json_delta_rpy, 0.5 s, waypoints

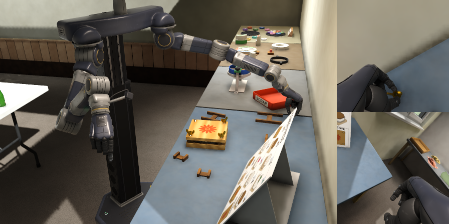R 507 -398 1048, 0 0 -100, 86 -51 -1, 17, tips 14 25 124, 15 70 126, 7 44 74, -10 40 66, -22 39 60. L 619 588 890, 0 0 -100, -76 -65 0, 2, tips 15 -34 124, 17 -60 126, 6 -43 69, -9 -40 61, -21 -39 55. Base. Camera 1378 -848 1658, -70 57 -44, 65 76 -5

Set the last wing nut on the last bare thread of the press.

{"right": {"position": {"x": -0.9, "y": -0.1, "z": 0.3}, "thumb": {"thumb_x": 0.1, "thumb_y": 0.2, "thumb_z": 0.0}, "index": {"index_x": 0.0, "index_y": 0.1, "index_z": -0.6}, "middle": {"middle_x": 0.0, "middle_y": 0.1, "middle_z": 0.2}, "ring": {"ring_x": 0.0, "ring_y": -0.1, "ring_z": -0.1}, "little": {"little_x": 0.2, "little_y": 0.0, "little_z": 0.0}}, "left": {"position": {"x": -59.0, "y": -79.3, "z": 57.5}, "rotation": {"roll": 0.2, "pitch": -0.1, "yaw": -8.4}, "grip": 0.00, "thumb": {"thumb_x": 2.0, "thumb_y": -15.1, "thumb_z": -4.7}, "index": {"index_x": 1.6, "index_y": 15.1, "index_z": -5.2}, "middle": {"middle_x": 0.0, "middle_y": -0.1, "middle_z": -5.2}, "ring": {"ring_x": -1.0, "ring_y": -0.9, "ring_z": -4.0}, "little": {"little_x": -0.4, "little_y": -1.2, "little_z": -3.8}}, "base": {"forward": 0.0, "left": 0.1, "turn_left": 0.0}}
